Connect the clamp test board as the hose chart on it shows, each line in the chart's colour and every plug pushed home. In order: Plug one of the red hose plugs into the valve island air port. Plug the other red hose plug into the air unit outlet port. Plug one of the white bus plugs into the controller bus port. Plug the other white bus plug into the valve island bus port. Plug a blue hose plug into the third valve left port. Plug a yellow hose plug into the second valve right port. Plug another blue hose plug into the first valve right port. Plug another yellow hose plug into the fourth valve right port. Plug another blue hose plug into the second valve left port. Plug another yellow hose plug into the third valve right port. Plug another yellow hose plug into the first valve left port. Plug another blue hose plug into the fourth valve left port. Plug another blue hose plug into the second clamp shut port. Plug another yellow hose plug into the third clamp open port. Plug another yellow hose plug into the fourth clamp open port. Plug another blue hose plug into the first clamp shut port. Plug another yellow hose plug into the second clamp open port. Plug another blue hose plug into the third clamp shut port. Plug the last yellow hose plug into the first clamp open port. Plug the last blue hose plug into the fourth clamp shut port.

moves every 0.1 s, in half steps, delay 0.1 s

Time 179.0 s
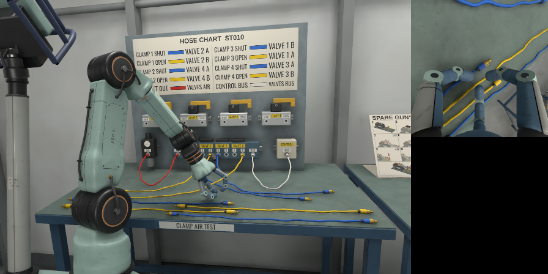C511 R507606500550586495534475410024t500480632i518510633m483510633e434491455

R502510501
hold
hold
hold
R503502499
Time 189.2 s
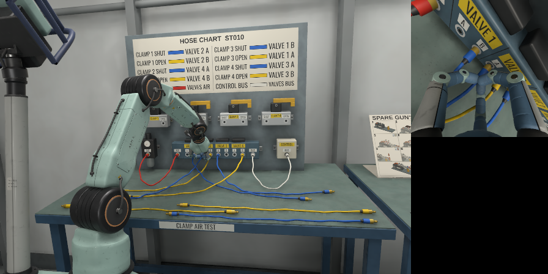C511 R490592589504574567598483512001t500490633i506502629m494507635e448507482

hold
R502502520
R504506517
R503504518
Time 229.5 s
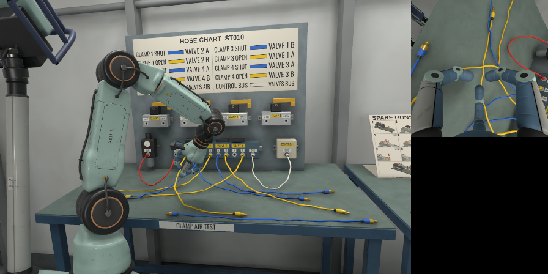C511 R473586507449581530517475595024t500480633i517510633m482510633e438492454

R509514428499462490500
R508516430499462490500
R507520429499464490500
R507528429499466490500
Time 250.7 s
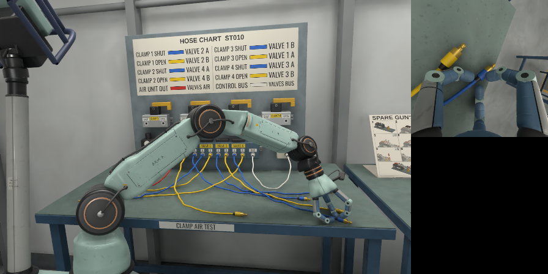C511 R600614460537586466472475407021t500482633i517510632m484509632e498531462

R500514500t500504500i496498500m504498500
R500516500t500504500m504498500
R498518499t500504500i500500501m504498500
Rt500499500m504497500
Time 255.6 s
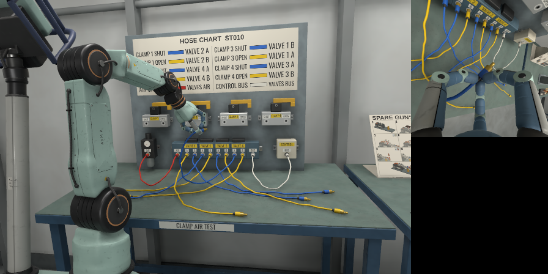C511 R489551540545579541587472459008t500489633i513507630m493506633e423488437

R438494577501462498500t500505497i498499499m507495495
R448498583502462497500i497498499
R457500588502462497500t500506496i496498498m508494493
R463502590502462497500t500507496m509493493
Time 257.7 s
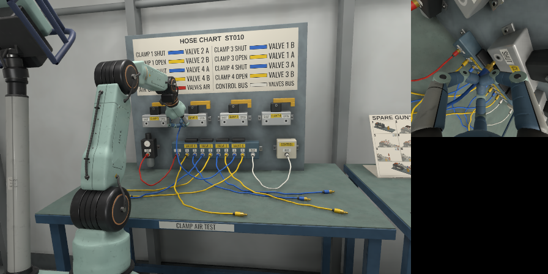C511 R469552587517579559594469514002t500491633i508504628m494507634e434496467

R504500512490500501500
R503500511494500501500
R501500510497500501500
R501498510
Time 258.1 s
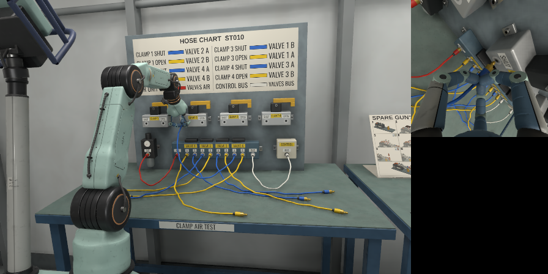C511 R470552590516584553594472517002t500491633i508504628m494507634e436499473

R499496509
R498496511503500499500
R500496512513500499500t500510493i496499498m513489489
R503500511526500495500i495498498m514489488
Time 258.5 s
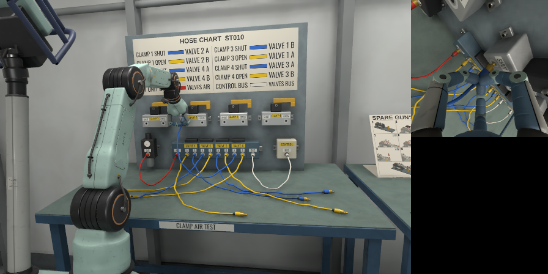C511 R470552591516584553594472517002t500491633i508504628m494507634e436500475

R504502509525500497500i496499498m513489489
R501500513i496498498m514488488
R503502518t500512492i494498496m516488486
R504504519503500499500
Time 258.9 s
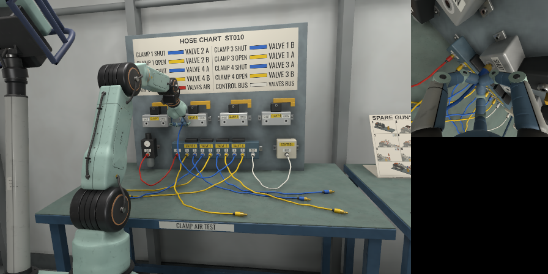C511 R470552592517575564594468513002t500491633i507503628m493507634e435497470

hold
R503502518i495498496
R500498519
R501498522
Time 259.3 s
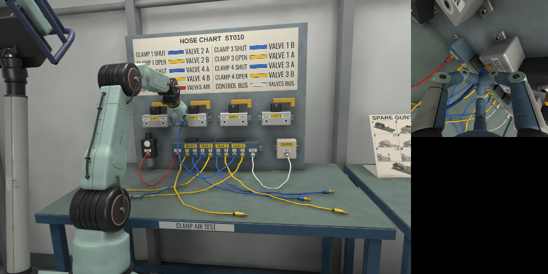C511 R470552593517575564594467513001t500491633i507503628m493507634e435498470

R504502519
R505504515
R504506519
R504506524
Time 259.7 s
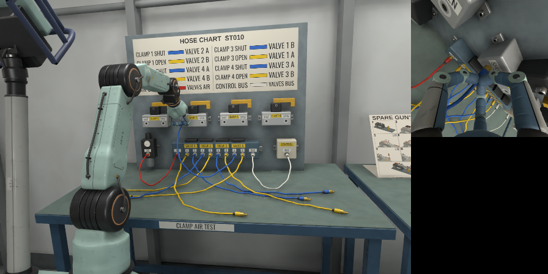C511 R470551594517575564594467513001t500491633i507503628m494507634e435498471

R505506529
R506506532
R500504507500500500500
hold
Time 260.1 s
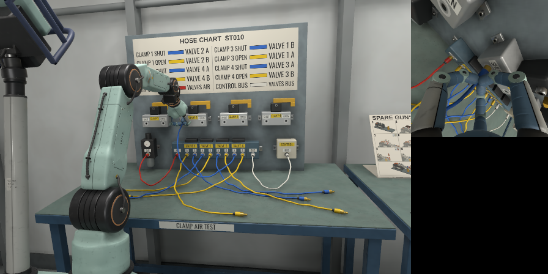C511 R470551594517575564594467513001t500490632i507503627m493507633e436499472

R502506508
hold
hold
hold
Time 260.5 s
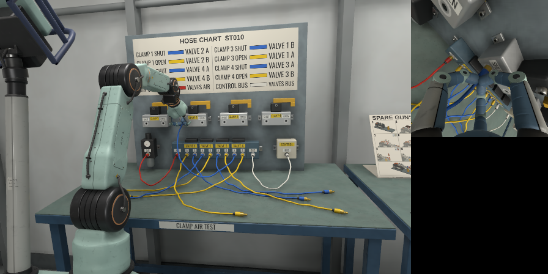C511 R470551594517575564594467513001t500491633i507503628m494507634e435498471

R502504504501500498500
R501504498
R499502494
R500500493
Rt500508494i498499499m512489490
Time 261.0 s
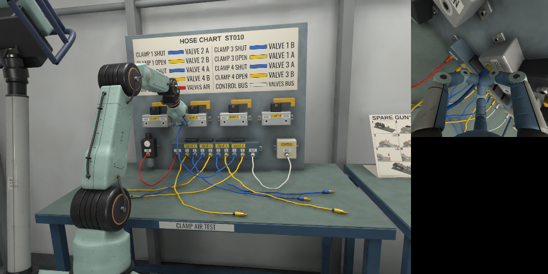C511 R470552593518574564593467512001t500492633i507503628m494508634e435497470

R500500496t500509494i496499498m513488489
Rt500510493i495498497m514487487
R500500496t500512492i493497496m515486486
Ri493497495m515486485
Rt500512491
Ri493497495m516487485
R501500498t500507493i496499497m510490489
Rt500497498i503503502m499497495
Rt500491499i508505504m491502498
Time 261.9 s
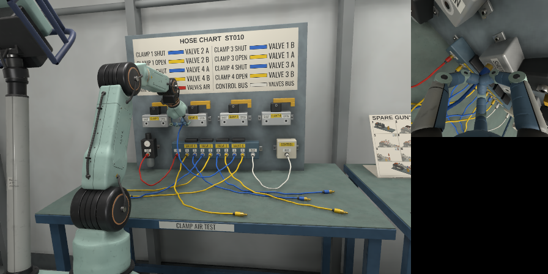C511 R470552593518574564593467513001t500492633i507503629m495508635e435497470

R500500493t500490499i508506504m490502498
R499500487t500491500m488502500
R497496489i505503501
R497492489m496501500
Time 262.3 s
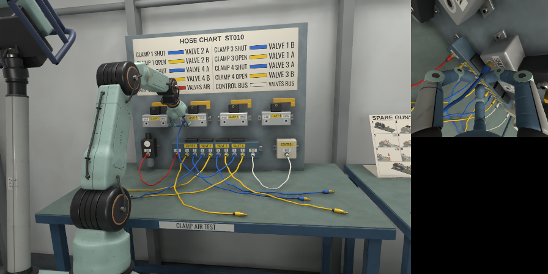C511 R470551591518574564593467512020t500481632i515509632m485509632e435496468

R498486485i502501500
R496470472
R494458464
R494466464499508502500
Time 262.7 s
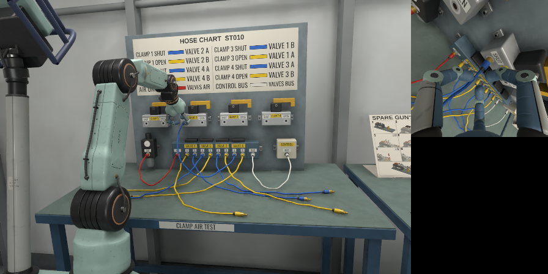C511 R469547587518574564593467512024t500480632i517510632m482510632e433495464

R494480464498516503500
R497486451498526503500
R501484437497534505500
R512488435497538505500
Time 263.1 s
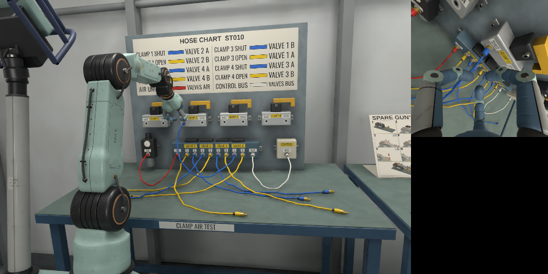C511 R468542577526575561595469498024t500480632i517510632m482510632e431492456

R525498438495538504500
R536504442495536504500
R544506445495536504500
R547508444494538506500
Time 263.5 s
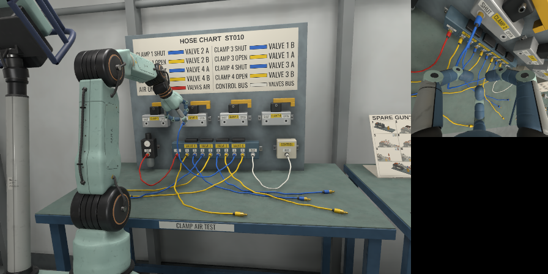C511 R474541562539578550592472473024t500480632i517510632m482510632e428489448

R546510446496538507500
R546510446497538505500
R546510446495538504500
R544512445495536504500
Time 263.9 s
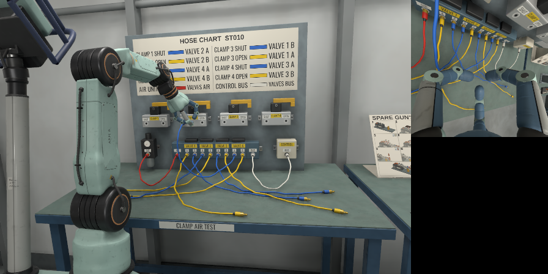C511 R484543550547581536582475448024t500480632i517510632m482510632e427489445

R544514445495536504500
R541516445495538504500
R539520444495538504500
R538524443495538504500
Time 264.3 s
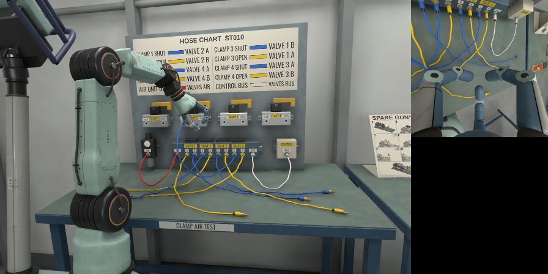C511 R493547537552583520565476428024t500480632i517510632m482510632e427489445

R535526444497538505500
R532528445497536505500
R530532444495536504500
R529536443495536504500
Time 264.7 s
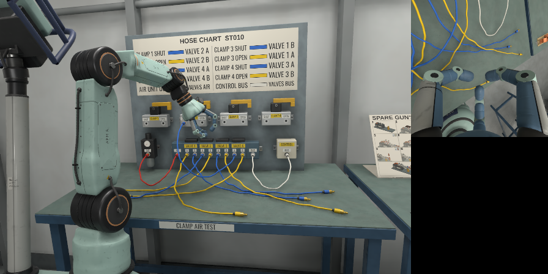C511 R501553523552585503544477413024t500480632i517510632m482510632e427489446

R530540441496534502500
R530548434496526502500
R530554425499516502500
R531556420500508500500
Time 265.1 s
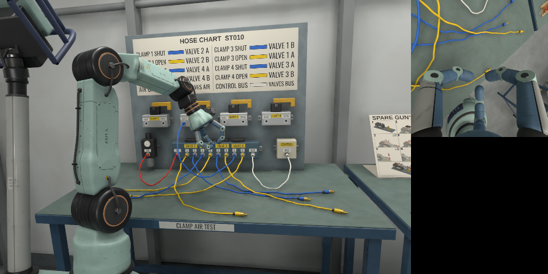C511 R507563509549587490524475406024t500480632i517510632m482510632e427489447

R530560418
R528566421
R523570429
R519580436
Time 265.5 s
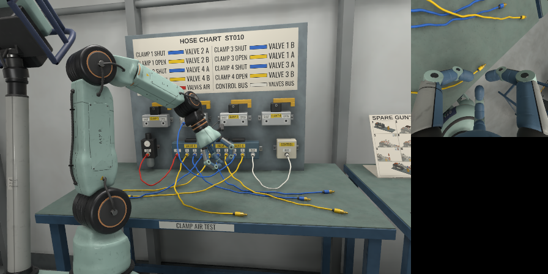C511 R513577491548587489522476406024t500480632i517510632m482510632e424489443

R513588445
R507592455
R502588463
R501574475
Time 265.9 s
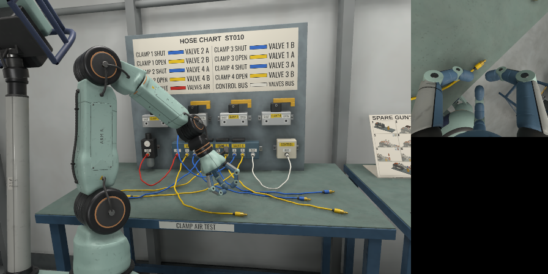C511 R515596480548587489522476406024t500480632i517510632m482510632e427489447

R503558488
R503536495
R504522498
R501510498
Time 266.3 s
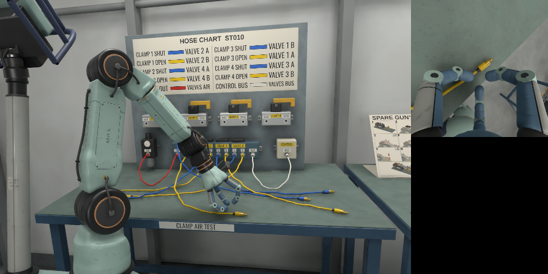C511 R516607477549587489522476406024t500480632i517510632m482510632e433491452

R500504500
hold
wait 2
R503504499
R506508499
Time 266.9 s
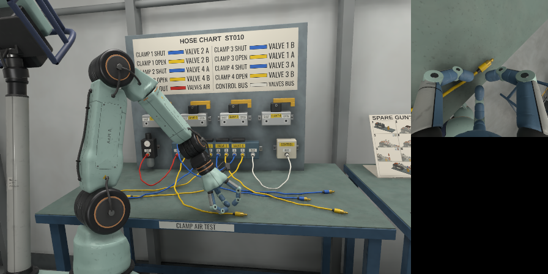C511 R516608477549587489522476406024t500480632i517510632m482510632e434491452

R508508498
R508508498
R507508497500498500500
R507508497
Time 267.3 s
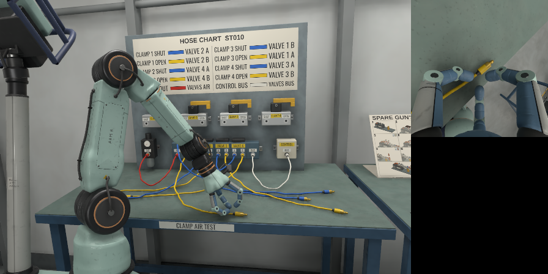C511 R517610477549587489522476406024t500480632i517510632m482510632e436491454

R506510499
R507510500
R507508500498500499500
R506508499
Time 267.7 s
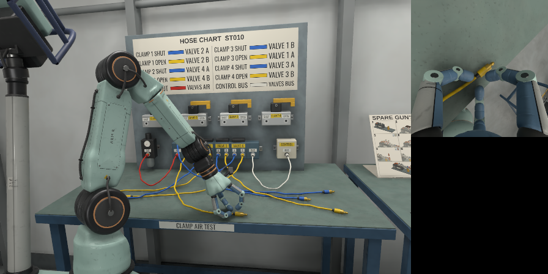C511 R519612476549587489523476406024t500480632i517510632m482510632e438492455

R503510499
R501510498
R500508500
R500508500
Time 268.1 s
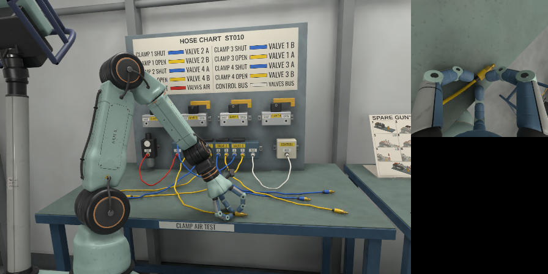C511 R519614476549586489523475406024t500480632i517510632m482510632e440493457

R500500500m500500501
hold
hold
hold
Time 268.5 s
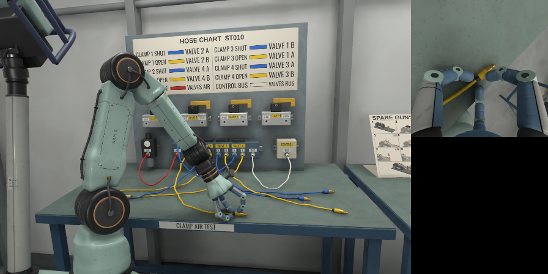C511 R519614476549586489523475406024t500480632i518510632m483510632e440493457

R500500500
hold
R500502500t500505500i496498500m504497500
R500506500
R500510500m504497500
R500514500t500504500i496497500m504497500
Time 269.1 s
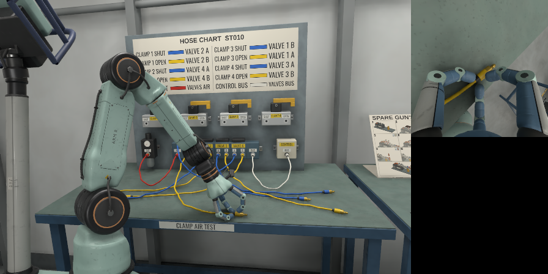C511 R520614476549586489523475406019t500484632i517510632m486508633e441493457

R500514500i500500501m504498500
R500516500t500501500i500500501m504498500
Rt500498500i500500501m504497500
Ri501500501m503497500
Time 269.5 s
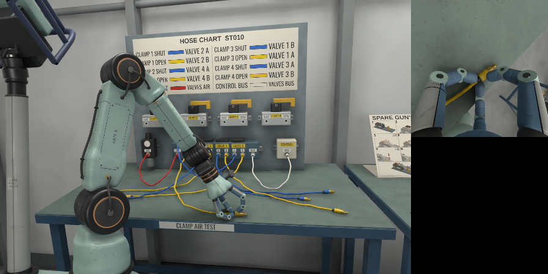C511 R519615476550586489523475406015t500487632i519511631m491507632e441493457

R500514496m503497500
Rt500501500i499499500m501498498
R501512498t500504498i493497498m506495495
R501502498t500508496i488494494m510493491
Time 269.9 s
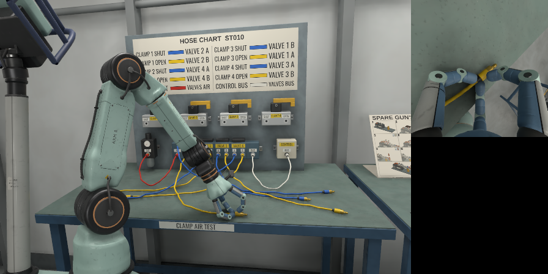C511 R519615476549586490523476406014t500487631i520511631m493506632e441493457

R502488497t500508495i487493493m511492490
R498472499t500508495i489494495m511492490
R494460501t500507497i496498500m510492492
R492452502t500505498i501501503m508493494
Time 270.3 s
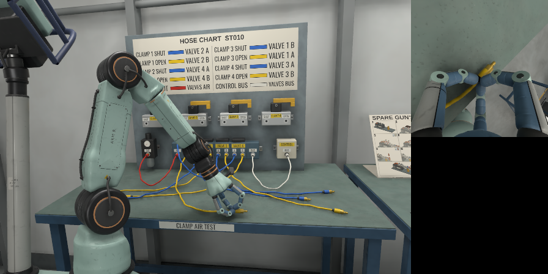C511 R519611476549586489523475406004t500489630i509505625m494506631e439492455

R492452502t500506497i500501502
R493468503t500507497i499500501m509492493
R497490501
hold
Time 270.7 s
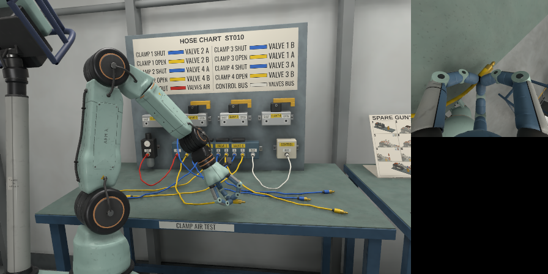C511 R517603476549586489523475406004t500490632i509505627m494506633e432490450

Rt500507496i498499500m510491492
R500500500
R501486510
R505468522t500508495i498499499m511490491
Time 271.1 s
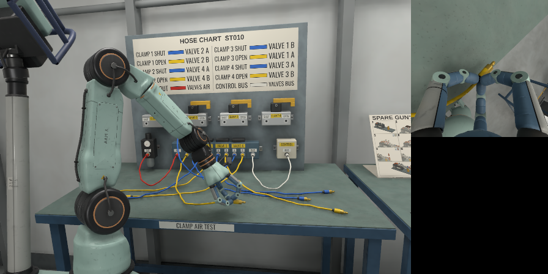C511 R517602477549586489523475406003t500490633i509505628m494507634e432490450

R507446538
R509426550500498500500
R510418556500492500500
R511422554501484498500t500509495i497498499m512490490
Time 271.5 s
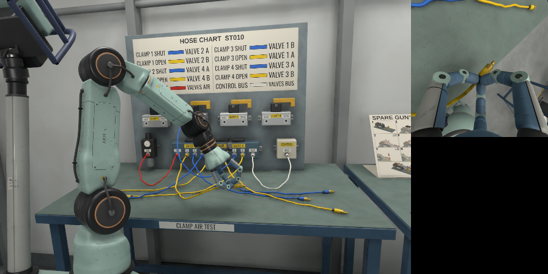C511 R519589486549586489524475406003t500490633i509505628m495507634e429490449

R510428551502476497500t500508495i497499499
R507436545502468497500
R509440543502464497500t500509494i497499498
R511442547503462495500
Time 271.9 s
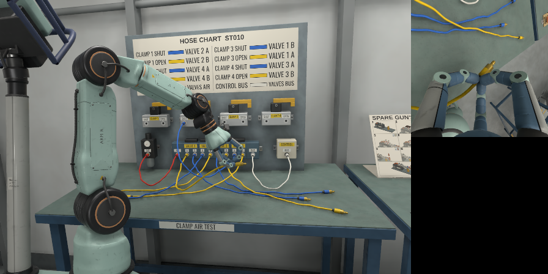C511 R522574497552586500542475413002t500491633i509504628m495507634e426489446

R513446551505462496500
R516450554505462496500i497499499
R516456557502464497500t500507495i499500500m510490491
R517460560502464497500m510490492
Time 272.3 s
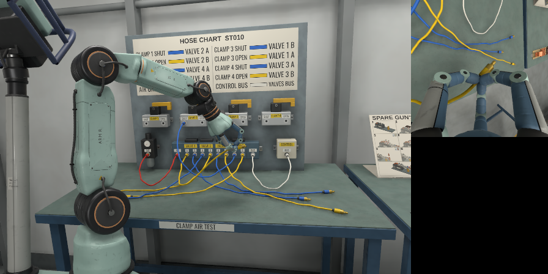C511 R525562509552584517564475428002t500491633i508504628m495507634e426489446

R517466563503462495500t500508495i498500499m511489491
R518470565503462495500t500509494i496499498m513488489
R520474567503462495500t500510493i495498497m514488488
R520478569505462496500t500511492i493498496m515487486
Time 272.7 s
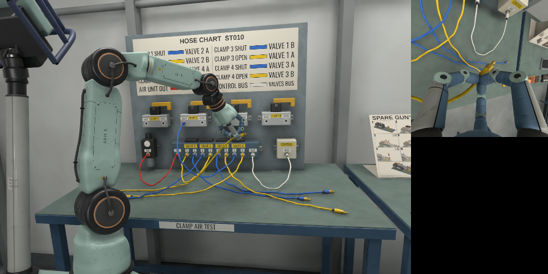C511 R529555523547582532581474448002t500491634i508503629m495507635e431490450

R520482569505464496500t500512491i493497495m516486485
R519486571503464495500
R516490573503462495500
R516494573505462496500
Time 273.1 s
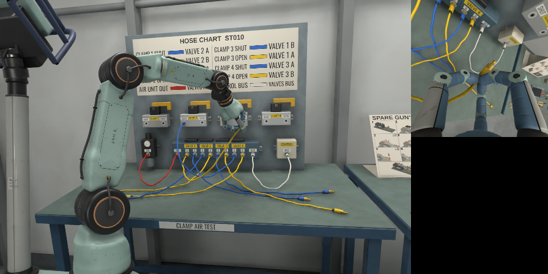C511 R533551539538580546592472472001t500492633i508503628m496508635e440493456

R516496573505462496500
R516500573505462496500
R516502573505464496500
R515502571502466497500
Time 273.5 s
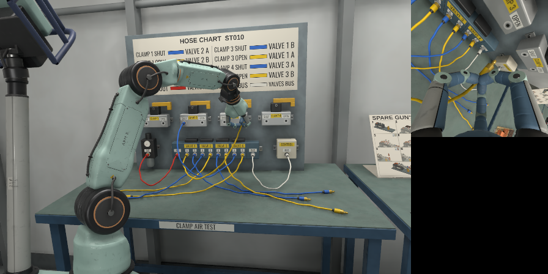C511 R537550556526578557595470498001t500492633i508502628m496508635e451498464

R510504560502474497500
R507506549503484499500
R504506538i493498496
R505508534t500509494i497500499m512488489
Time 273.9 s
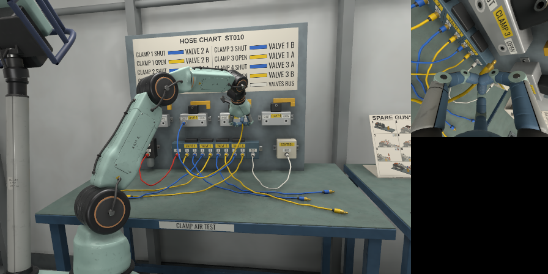C511 R539551568517577561594468514001t500492633i508502628m496508635e462506473

R505508526
R503506518
R501502510501500498500i496500498
R500500504
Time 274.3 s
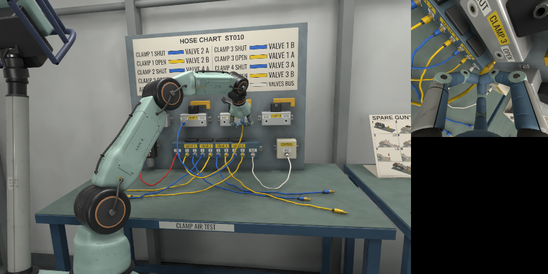C511 R540552573517577562594468514001t500492634i508503629m496508635e465510476

hold
hold
R501500503
R500500507497500501500
R500500512494500501500
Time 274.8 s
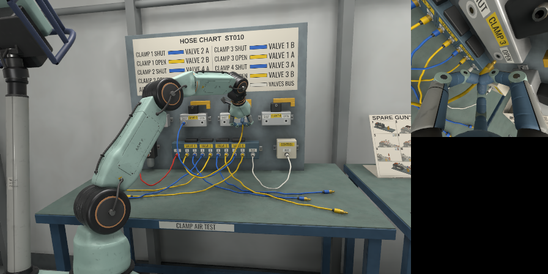C511 R540552574517577562594468514001t500492634i508503629m496508635e465511477

R500498512494500501500
R501498510494500501500
R501500510
R501500510
